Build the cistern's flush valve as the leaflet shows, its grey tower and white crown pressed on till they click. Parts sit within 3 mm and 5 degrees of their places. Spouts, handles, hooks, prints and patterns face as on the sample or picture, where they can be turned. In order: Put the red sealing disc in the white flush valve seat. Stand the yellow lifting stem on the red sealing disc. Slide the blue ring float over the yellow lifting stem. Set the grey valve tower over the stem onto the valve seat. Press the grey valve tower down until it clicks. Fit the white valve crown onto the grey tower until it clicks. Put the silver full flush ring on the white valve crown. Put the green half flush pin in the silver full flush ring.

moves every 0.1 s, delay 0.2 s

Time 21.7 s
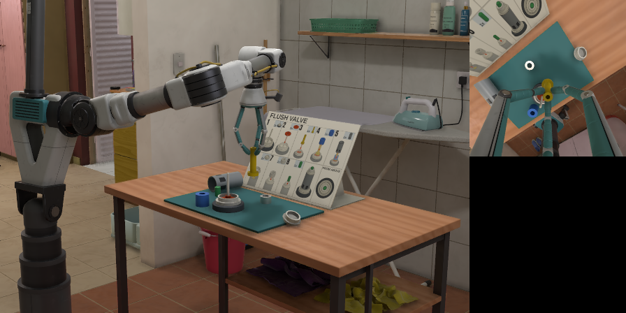C513 R512615790501600501460501408015t500487699i512507699m487508699e478553708

R458503507t500510497i487491495m512493496
R474506504t500509497i489492495m510494496
R486505502
R494501500500500501500
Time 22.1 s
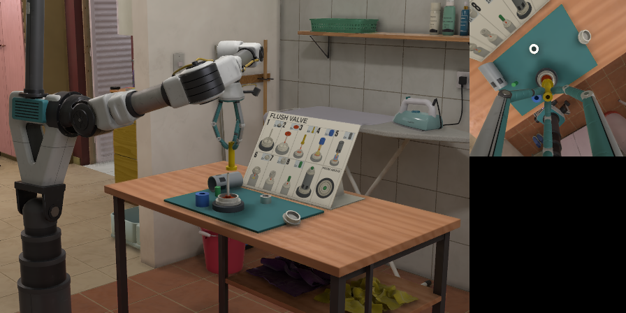C513 R496613793501600500460501408015t500487699i512507699m487507699e476551706

hold
hold
hold
hold
hold
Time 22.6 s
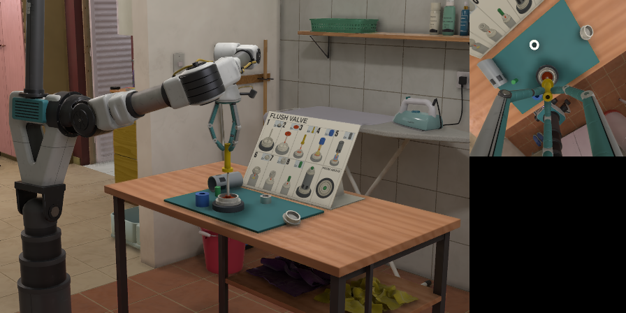C513 R494614793500600500460500408015t500487699i512507699m487507699e476552706

R499499501
hold
hold
R499499500
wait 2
R499500500
R499502501500500499500
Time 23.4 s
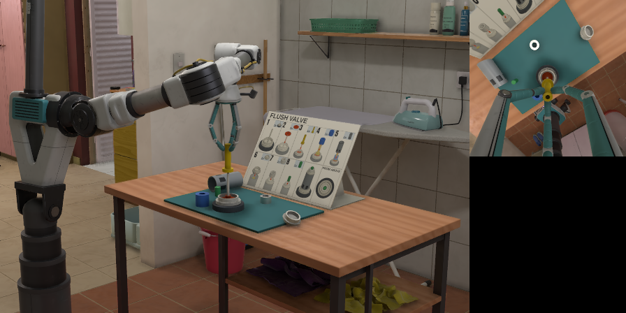C513 R494614793500600500460500408015t500487699i512507699m487507699e476551706

R499507501
R498512501
R498521500
R498529500
R498536500
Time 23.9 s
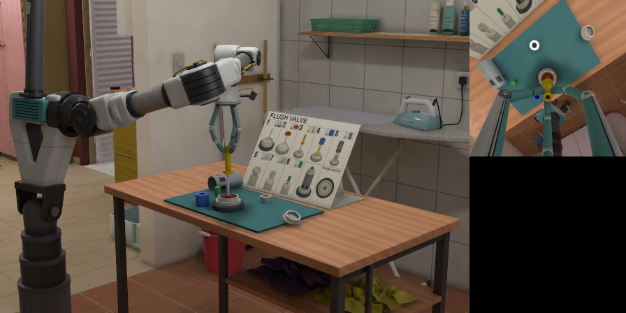C513 R494616793501600500460500408015t500487699i512507699m487507699e477552706

R498539500
R498535500
R498527500
R499517500
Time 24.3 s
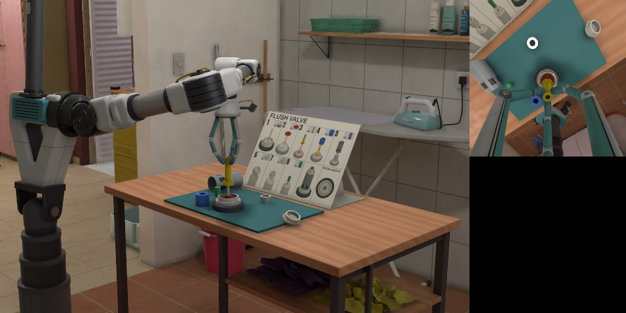C513 R494627793500600500460500408015t500487699i512507699m487507699e478558706

Re502512498
hold
hold
hold
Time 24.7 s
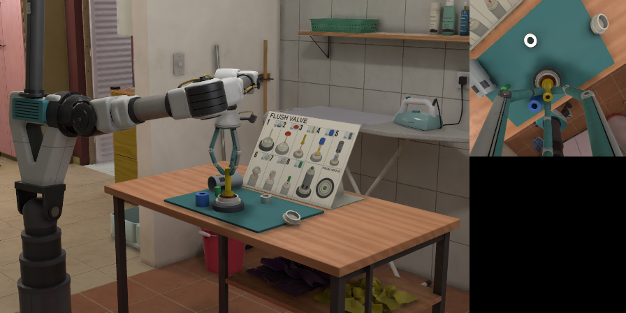C513 R494634793500600500460500408015t500487699i512507699m487507699e479562705

Rt500507498i492494497m508495497
Rt500502499i497498499m503498499
Rt500499500i501500500m499500500
Rt500499500i501501500m499501500
Rt500499500i502501500m498501500
Rt500498500i502501500m498501500
Rt500496500i503501500m497502500
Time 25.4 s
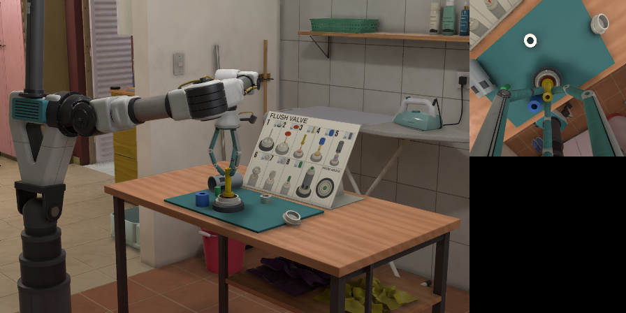C513 R494634793501600500460500408019t500485699i513508700m485508700e479562705

Rt500497500i503501500m499501500
Ri502501500m499501500
hold
R498497501t500497500i502502500m498501500
R496489501500501500500t500492500i507504500m493504500
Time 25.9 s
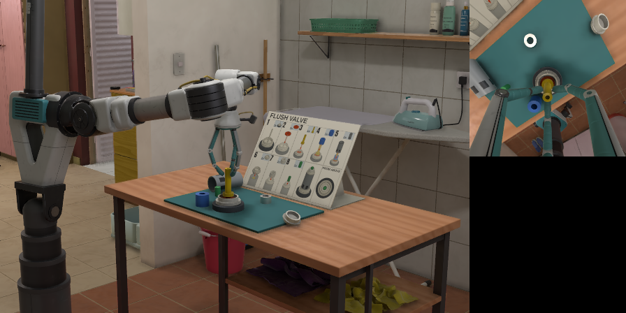C513 R494634793501600500460500408026t500481699i517509700m483510700e479562705

R493480503500503500500t500487500i512507500m489507500
R485472506500507500500t500488500i511507500m489507500
R475469509500510500500i507504500m493504500
R467480513500512500500t500497500
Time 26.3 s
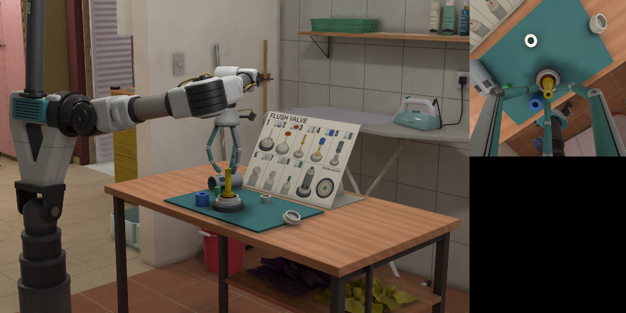C513 R493631794501600500458500409047t500470699i526515700m474515700e479561706

R462495514500513500500
R463517514500515500500
R465535513501516501500
R470547512501517501500
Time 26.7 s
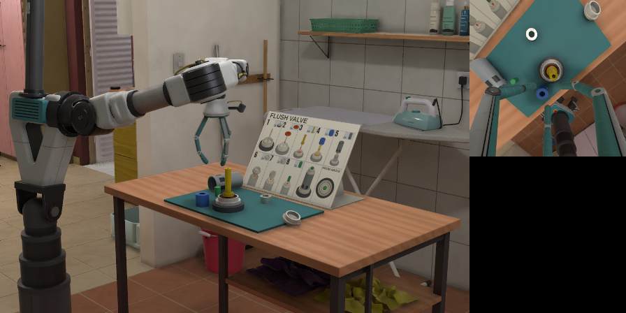C513 R484626798501600500447500415057t500465699i530517700m470517700e478551709

R474552510501517501500e509505516
R481548507501514500500
R486540505501510500500
R491526502
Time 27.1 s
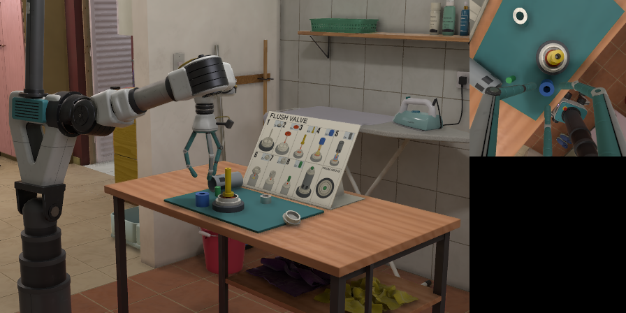C513 R475640802500600500432500426057t500465699i530517700m470517700e479548714

hold
hold
hold
hold
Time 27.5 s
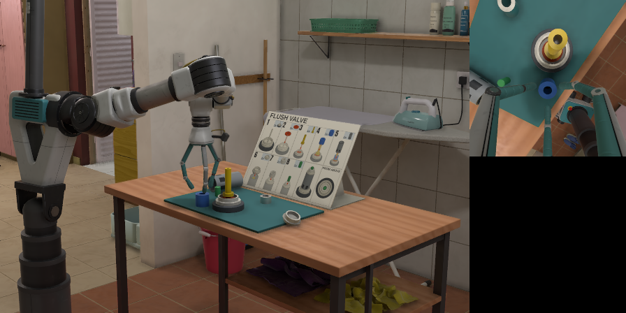C513 R472649802500600500428501431057t500465699i530517700m470517700e481549718

hold
R499511500
R499522501499500501500t500503500i497498500m503499500
R500524501t500505500i495497500m505497500
R500518501t500505500
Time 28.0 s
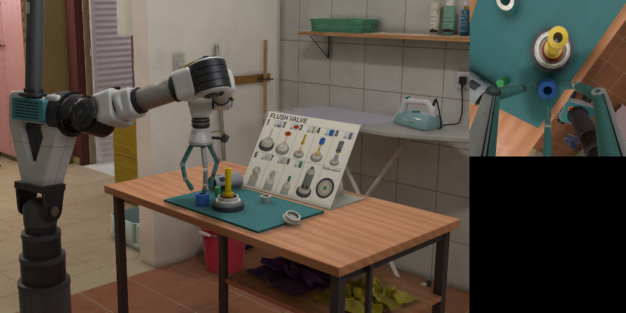C513 R472651802500600501428501431057t500465699i530517700m470517700e481549718

Rt500505500i495497500m505497500
Rt500505500i495497500m505497500
Rt500505500i495497500m505497500
Rt500502499i497498499m503498499
